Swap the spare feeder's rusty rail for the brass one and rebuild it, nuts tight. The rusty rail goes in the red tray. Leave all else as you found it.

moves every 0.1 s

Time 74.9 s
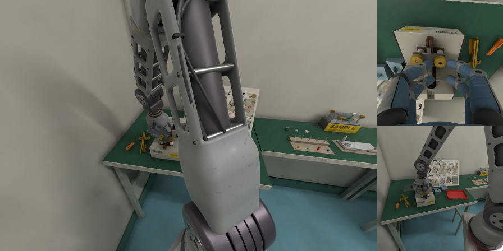C537 R465614388504596529401499517026t518478646i518521646m482521646r482479646e492481317 E450537

R504500499500545500500
R504500498500552500500
R504500497500558500500
R504500495500562500500
R503500495500562500500
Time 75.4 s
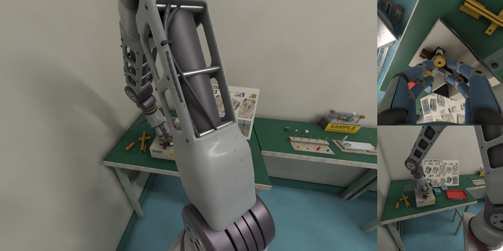C537 R468613386526596513458499591026t518478646i518521646m482522647r482479646e486485321 E450537

R502501494500562500500
R501500494500562500500
R499500494500562500500
R498500494500561500500
R496500495500561501500
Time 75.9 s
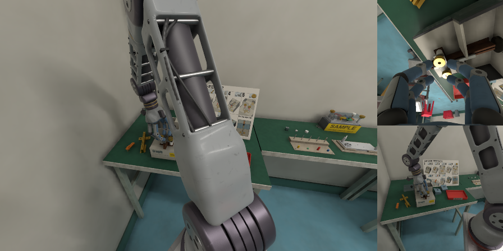C537 R467613382523596483561499579026t518478646i518521646m482522647r482479646e485490330 E450537

R495500496500562501500
R495500497500562500500
R494500498500561500500
R494500499500561501500
R494500501500562501500
